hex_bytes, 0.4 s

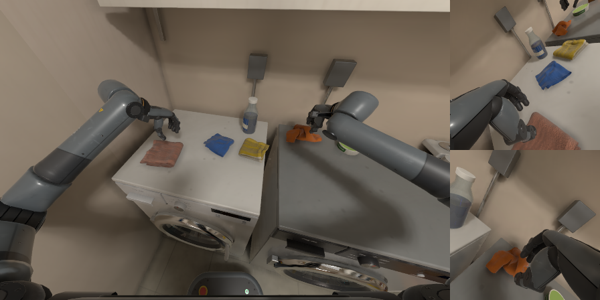R 363 381 510, 2 98 21, 19 -21 96, 31, tips 17 23 124, 26 70 125, 6 71 125, -15 71 121. L -224 387 471, 0 100 -1, -56 -1 -83, 41, tips 16 -18 123, 26 -76 124, 6 -76 124, -15 -76 121. Base. Head 0 46. Camera 1365, 0 72 70, 100 0 0

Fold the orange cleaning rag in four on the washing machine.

7B08408108077E7876ACF800800800800800800800800800800800800800800800800800800919800800800800800800800800800800800800800800800800800
